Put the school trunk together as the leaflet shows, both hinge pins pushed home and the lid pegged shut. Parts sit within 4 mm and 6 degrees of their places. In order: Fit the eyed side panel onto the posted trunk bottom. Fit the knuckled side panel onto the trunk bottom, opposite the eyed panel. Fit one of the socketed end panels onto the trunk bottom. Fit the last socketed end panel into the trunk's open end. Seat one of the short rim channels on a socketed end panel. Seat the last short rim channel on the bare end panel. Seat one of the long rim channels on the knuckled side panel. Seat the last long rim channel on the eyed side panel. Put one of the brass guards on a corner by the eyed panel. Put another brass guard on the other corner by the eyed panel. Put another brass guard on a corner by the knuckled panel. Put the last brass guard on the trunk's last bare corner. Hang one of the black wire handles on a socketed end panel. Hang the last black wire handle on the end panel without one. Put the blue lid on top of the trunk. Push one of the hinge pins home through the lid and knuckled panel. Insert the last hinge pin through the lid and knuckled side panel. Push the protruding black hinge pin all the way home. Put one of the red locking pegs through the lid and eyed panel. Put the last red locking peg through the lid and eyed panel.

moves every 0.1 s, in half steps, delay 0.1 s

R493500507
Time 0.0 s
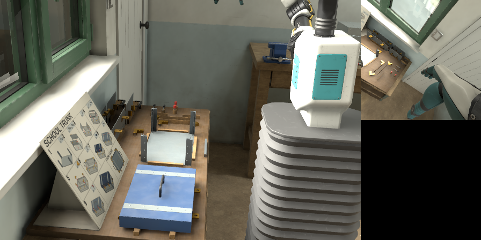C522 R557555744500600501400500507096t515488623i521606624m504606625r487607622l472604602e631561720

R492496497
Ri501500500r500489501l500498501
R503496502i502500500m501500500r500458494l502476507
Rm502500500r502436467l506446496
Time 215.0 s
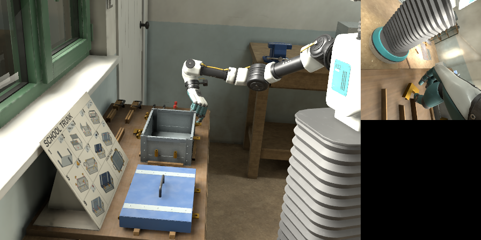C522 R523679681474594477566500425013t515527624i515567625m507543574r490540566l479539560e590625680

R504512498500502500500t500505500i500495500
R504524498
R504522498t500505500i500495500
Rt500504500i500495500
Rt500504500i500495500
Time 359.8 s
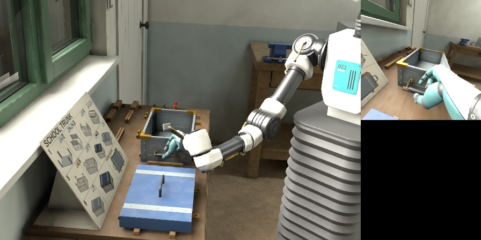C522 R494669579450582529510472595015t515526624i515568625m506544575r490540566l478539559e579641587

R504490498500500496500
hold
hold
hold
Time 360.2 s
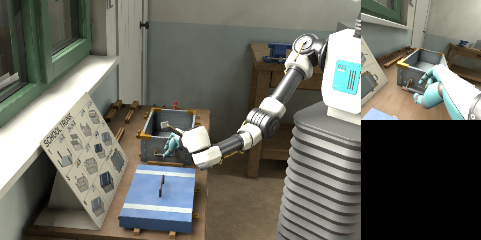C522 R494668578453583529509471595015t515526624i515568625m506544575r490540566l478539559e579640586

R501508498
R499520494
R498524492
R497516489
R501508491
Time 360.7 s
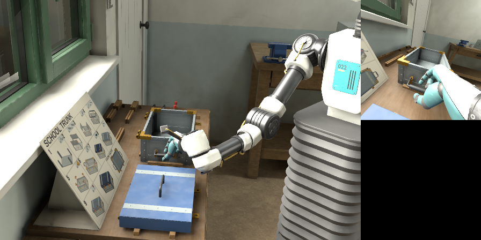C522 R494671577453583530509471595015t515526624i515568625m506544575r490540566l478539559e578639585

hold
R503496499
hold
hold
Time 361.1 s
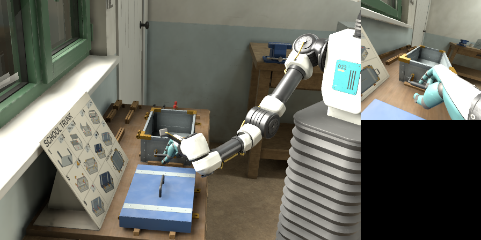C522 R493673576453583530509471595015t515526624i515568625m506544575r490540566l478539559e578638584

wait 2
R503496499
R502496497
R503496495
R501496494
hold
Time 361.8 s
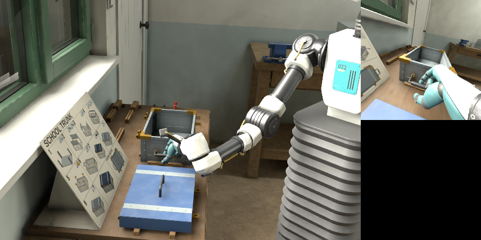C522 R493673576453583529509471595015t515526624i515568625m506544575r490540566l478539559e578638584

R502496497t500500501
R503496495
Ri500498500
hold
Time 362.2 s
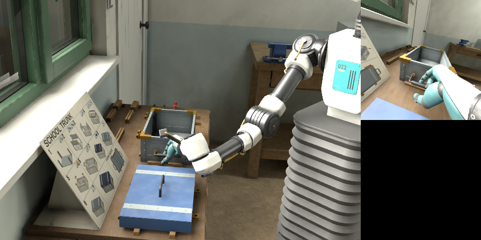C522 R493673575453583530509471595016t515526624i515570626m506544575r490540566l478539559e577637583

R502496497i500496500
Ri500495499
R503496495
Ri501493499
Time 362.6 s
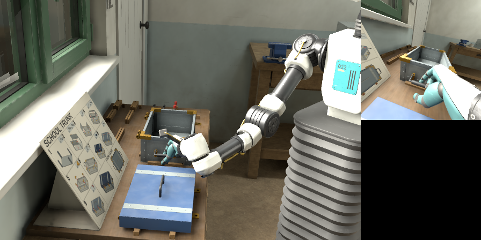C522 R493673574453583530509471595016t515526625i514571626m506544575r490540566l478539559e577637583

R503496495i501493499
R503496499i501492498
Ri501491498
Ri501490498
hold
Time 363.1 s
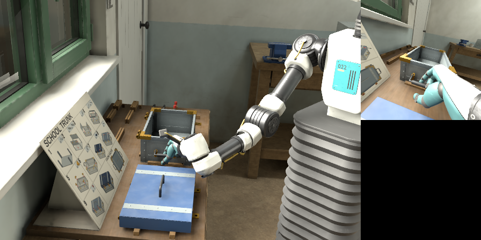C522 R493673575453583530509471595016t515526625i515570626m506544575r490540566l478539559e577637583

Ri501490498
hold
Ri502489498
R504496500
R504494505i502489497
R504492505i501489497
R502486504
R503468499
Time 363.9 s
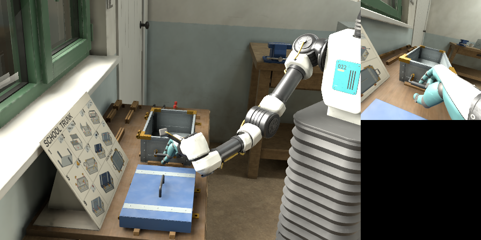C522 R493673576453583529509471595014t515526625i515566625m506544574r490540566l478539559e578638584

R505446496
R506426490
R507420488i500503501
R505430492i499508503
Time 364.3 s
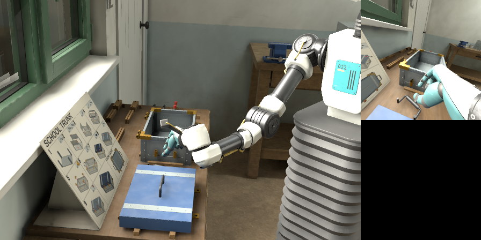C522 R494663574453583529509471595010t515526625i516559623m506544574r490540566l478539559e578638583

R504448493i499509502
R504470498
R504482498
hold
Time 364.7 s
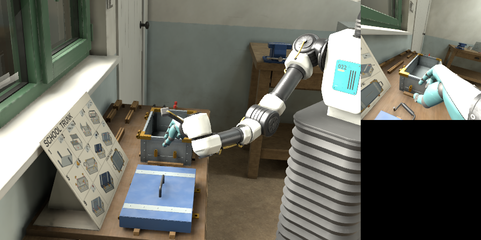C522 R494654573453584529509471595015t515526625i515568625m506544575r490540566l478539559e577636582

hold
hold
R501498498503490495500t500502499i500501500
R500500500506480490500t500501500i500500501
R497502501510472487500
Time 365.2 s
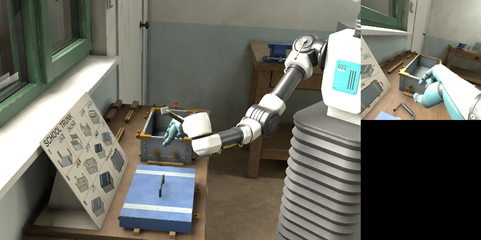C522 R494654573454584529507471595014t515527625i515568625m506544575r490540566l478539559e577636582

R497504501513468487500i500499500
R496504502513464487500
R497504501513462487500
R496504502513462487500
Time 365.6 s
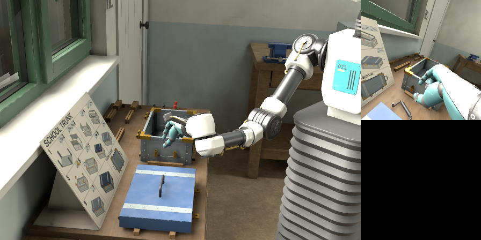C522 R493655573456586526485464592014t515527625i515568626m506544575r490540566l478539559e580640585

R497504501514462485500
R496504502513462487500
R496504502513462487500
R496504502512464489500
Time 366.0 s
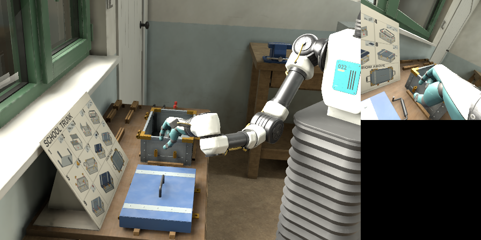C522 R492657573458588523459459581014t515527625i515568625m506544575r490540566l478539559e584646589

R497504501512464489500
R499504502512462489500
R499504502512462489500
R499504502512462489500
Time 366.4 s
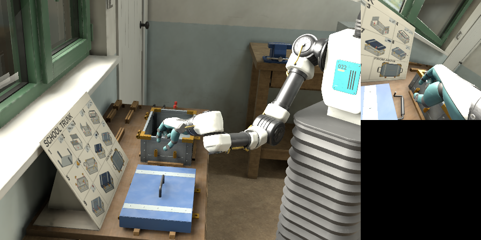C522 R491658573460590520437458565014t515527625i515568625m506544575r490540566l478539559e586650594

R498504499512462489500
R498504499511460490500
R497504501511460490500
R499504502511462490500
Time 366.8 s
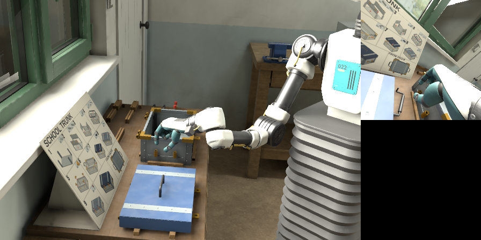C522 R490660573463591517420459543014t515527625i515568625m506544575r490540566l478539559e588654600

R500504500511462490500
R500506500511460490500
R498504499511460490500
R499504502510462492500
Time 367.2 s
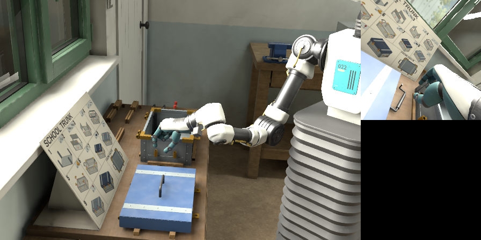C522 R490662573465593514409463517014t515527625i515568625m506544575r490540566l478539559e589656606

R500504500510462492500
R500506500510460492500
R501504498510460492500
R500504500510460492500
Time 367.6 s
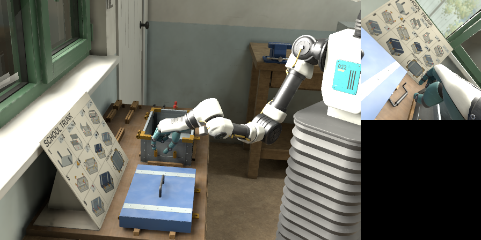C522 R489663573467594512406468491014t515527625i515568625m506544575r490540566l478539559e588657613

R500504500510460492500
R500506500511460490500
R501506498508460491500
R501504498508462491500
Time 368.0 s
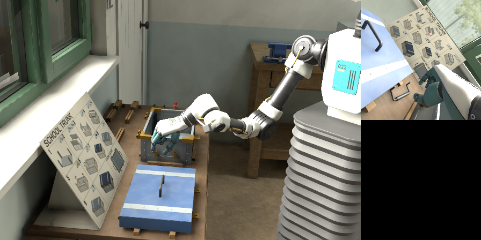C522 R489666573470595510411476461014t515527625i515568625m506544575r490540566l478539559e583656622

R503504499508462491500
R502504501510460492500
R502506501508460491500
R502506501508460491500
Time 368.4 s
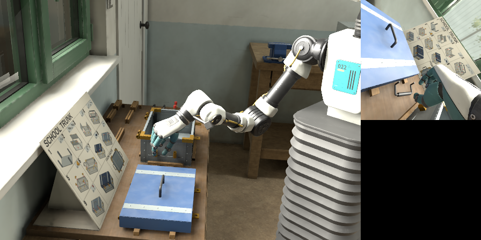C522 R489667573473596509421483440014t515527625i515568625m506544575r490540566l478539559e580654627

R502504501507460493500
R502504501507460493500
R502504501505462492500
R503504499505466492500
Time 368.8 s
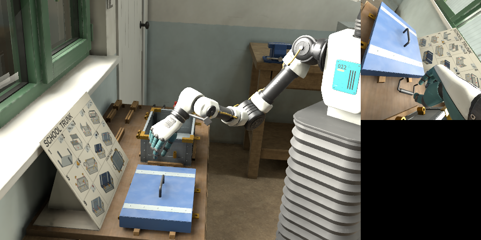C522 R489669573476597507440491421014t515527625i515568625m506544575r490540566l478539559e575650633

R503502502504470493500
R504500500503476495500
R503498502502484497500
R503498499502492497500
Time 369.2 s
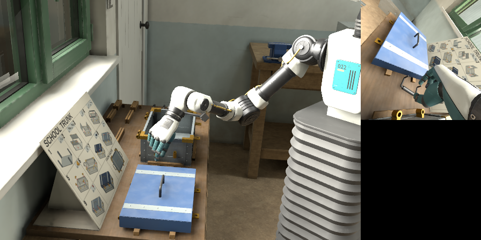C522 R489670573479598506458496409014t515527625i515568625m506544575r490540566l478539559e570646636

R502498501501496498500
hold
hold
hold
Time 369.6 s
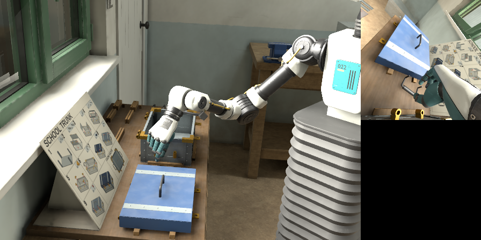C522 R489670573480598506461497408014t515527625i515568625m506544575r490540566l478539559e569646635

R503516499
R502536497
R502552497
R501550498
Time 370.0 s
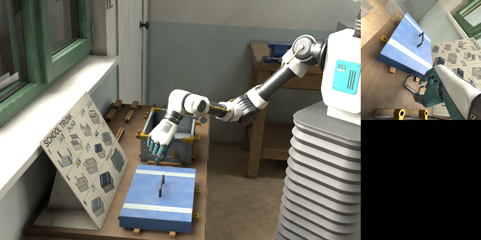C522 R489675573480598506461497408014t515527625i515568625m506544575r490540566l478539559e570647635

R503542499
R503528499
R503514499
R503504499
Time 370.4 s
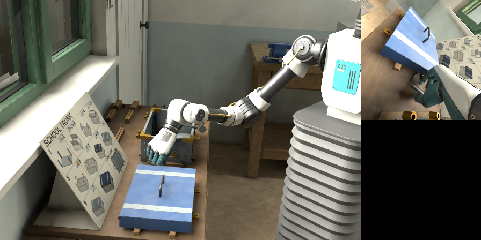C522 R489683573480598506461497408014t515527625i515568625m506544575r490540566l478539559e573649634

hold
hold
Rt500506500i500496500
hold
Ri500496500
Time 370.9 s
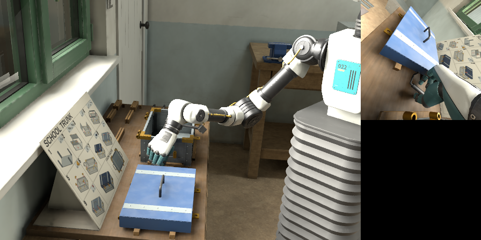C522 R489683573480598506461497408013t515527625i515567626m506544575r490540566l478539559e573649633

Rt500508499i500496500
Rt500508499i500496500
Rt500508499i500496500
Rt501508499i500495500
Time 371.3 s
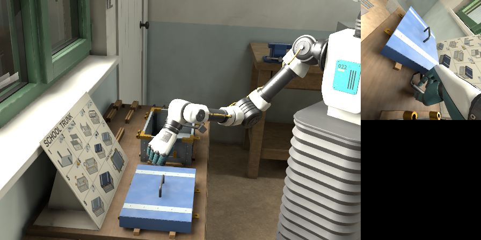C522 R489683573480598506461498408007t514531625i516562626m506544575r490540566l478539559e573649633

Rt501507499i500496500
Rt501507499i500495500
Rt501504499i500498499
Rt502508498i501494498m500500498r500500499l501500499
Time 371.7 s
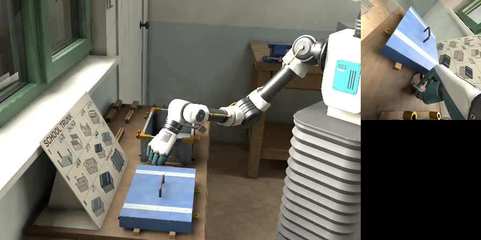C522 R489683573480598506461498408001t514535625i516558626m506544575r490540566l478539559e573649633

Rt502512496i502490496m500500497r500500497l501500497
R503502499500500500500t503514496i502488496m500500497
Rm500500497r500500497
Rm500500497r500500497l501501498
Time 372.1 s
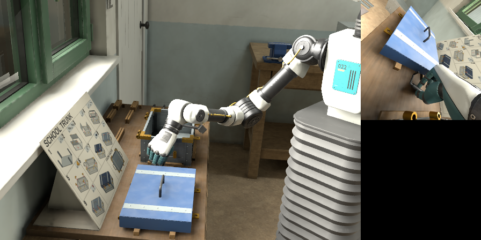C522 R489683573480598506461498408000t514536625i516556625m506544572r490540563l479539557e573649633

Rt502513496m500500497l501501498
Rm500500497r500500497l501501498
Rt501504499m500500497r500498499l501498499
Rt501503500r500498499
Rr500498499l501499500
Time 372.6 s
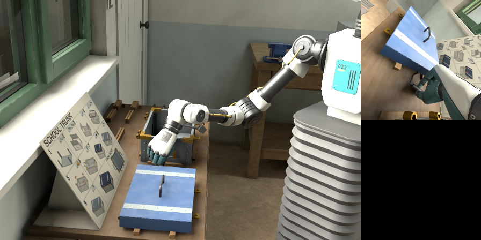C522 R489683573480598506461497408000t514535625i516555625m507544567r490538560l479539554e573649633

Rl501500500
Rt501505499i501492497l501500500
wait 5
R503500502
hold
R503496502
R503492502
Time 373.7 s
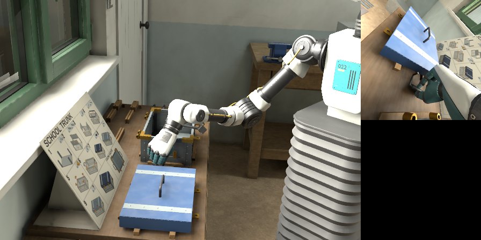C522 R489683572480598506461497408000t513534626i516555625m507544566r490538559l479538554e573649633

R502486501
R502478501l500499500
R503472499i501494498
R503472499t500502500
